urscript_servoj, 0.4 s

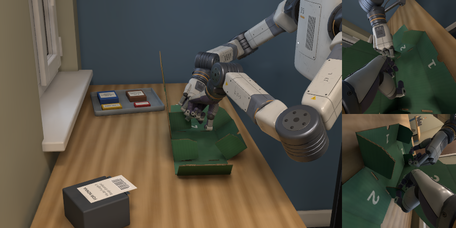R joints 35 52 -59 119 54 -42 -44, 483 -109 47, 54 3 -84, -2 100 2, 0, tips 17 37 106, 19 50 108, 6 45 62, -11 43 56, -22 42 50. L joints 46 37 -66 120 49 -63 -6, 440 21 70, 20 4 -98, -25 97 -1, 18, tips 17 -24 106, 17 -70 107, 6 -43 74, -10 -40 66, -22 -39 60. Torso joints 740. Base. Camera 620 1270 579, -6 -94 -35, -100 7 0
servoj([0.6121, 0.8996, -1.0321, 2.0699, 0.9441, -0.7390, -0.7654]) # right
rq_move(255) # right
set_thumb([0.017, 0.037, 0.106]) # right
set_index([0.019, 0.050, 0.108]) # right
set_middle([0.006, 0.045, 0.062]) # right
set_ring([-0.011, 0.043, 0.056]) # right
set_little([-0.022, 0.042, 0.050]) # right
servoj([0.8032, 0.6440, -1.1600, 2.0962, 0.8580, -1.0988, -0.1001]) # left
rq_move(207) # left
set_thumb([0.017, -0.024, 0.106]) # left
set_index([0.017, -0.070, 0.107]) # left
set_middle([0.006, -0.043, 0.074]) # left
set_ring([-0.010, -0.040, 0.066]) # left
set_little([-0.022, -0.039, 0.060]) # left
set_torso([0.740])
set_base([0.000, 0.000, 0.0000])

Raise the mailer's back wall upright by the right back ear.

servoj([0.6097, 0.8962, -1.0407, 2.0557, 0.9534, -0.7398, -0.7734]) # right
rq_move(254) # right
set_thumb([0.021, 0.056, 0.094]) # right
set_index([0.024, 0.031, 0.092]) # right
set_middle([0.006, 0.045, 0.063]) # right
set_ring([-0.010, 0.043, 0.056]) # right
set_little([-0.022, 0.042, 0.051]) # right
servoj([0.8039, 0.7427, -1.1376, 2.2099, 0.9221, -1.0953, -0.1335]) # left
set_middle([0.006, -0.043, 0.075]) # left
set_ring([-0.010, -0.040, 0.065]) # left
set_little([-0.021, -0.040, 0.060]) # left
